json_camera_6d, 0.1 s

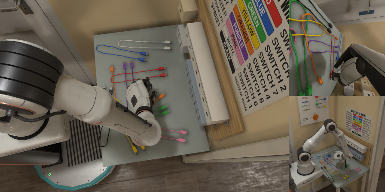R 25 -23 901, 50 -28 82, -73 -64 23, 7, tips 21 46 176, 22 87 178, 9 62 106, -14 57 94, -30 56 84. Camera 920, -1 -32 -95
{"arm": {"position": [0.025, -0.023, 0.901], "rotation": [-0.459, 0.717, 0.524, -0.734, -0.638, 0.231], "gripper": 0.007, "thumb": [0.021, 0.046, 0.176], "index": [0.022, 0.087, 0.178], "middle": [0.009, 0.062, 0.106], "ring": [-0.014, 0.057, 0.094], "little": [-0.030, 0.056, 0.084]}}

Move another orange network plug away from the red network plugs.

{"arm": {"position": [0.059, -0.002, 0.914], "rotation": [-0.500, 0.676, 0.542, -0.659, -0.703, 0.269], "gripper": 0.007, "thumb": [0.021, 0.045, 0.176], "index": [0.022, 0.087, 0.178], "middle": [0.009, 0.062, 0.105], "ring": [-0.014, 0.057, 0.094], "little": [-0.030, 0.055, 0.084]}}
